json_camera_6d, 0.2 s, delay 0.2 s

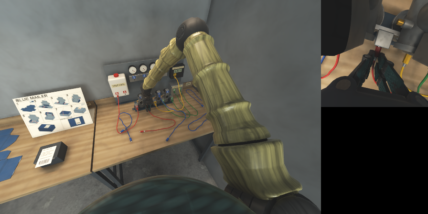R -112 11 998, -3 66 75, 95 -23 23, 12. Base. Head -17 44. Camera 760, 0 -72 -69
{"arm": {"position": [-0.112, 0.011, 0.998], "rotation": [-0.321, -0.718, 0.617, 0.947, -0.225, 0.231], "gripper": 0.012}, "base": [0.000, 0.000, 0.000], "head": [-0.295, 0.767]}

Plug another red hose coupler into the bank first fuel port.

{"arm": {"position": [-0.116, -0.002, 1.004], "rotation": [-0.320, -0.741, 0.590, 0.947, -0.227, 0.229], "gripper": 0.000}, "base": [0.000, 0.000, 0.000], "head": [-0.294, 0.767]}
